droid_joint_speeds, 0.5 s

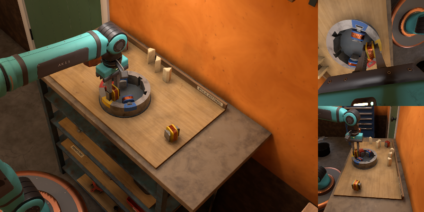R joints -13 -14 112 0 83 -94, 495 98 119, -2 0 -100, -96 -29 2, 24. Camera 119 -855 1197, 34 56 -76, 88 -47 5

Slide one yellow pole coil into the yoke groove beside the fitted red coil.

[0.00, 0.01, 0.10, 0.00, -0.11, 0.00, 1.00]
